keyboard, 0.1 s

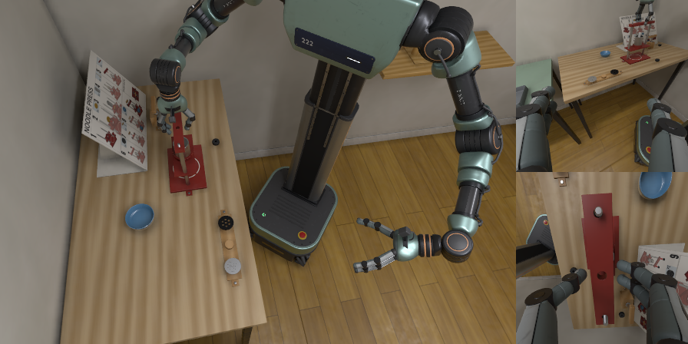R -227 898 748, -1 100 -1, -98 -1 -19, 44, tips 0 -31 146, 12 30 147, -12 30 146. L 335 897 346, -89 41 17, 24 11 96, 126, tips 0 75 145, 12 -74 147, -12 -74 147. Base. Camera 1152, 4 84 54, 100 -5 0

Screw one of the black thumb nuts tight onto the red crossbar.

R> r3
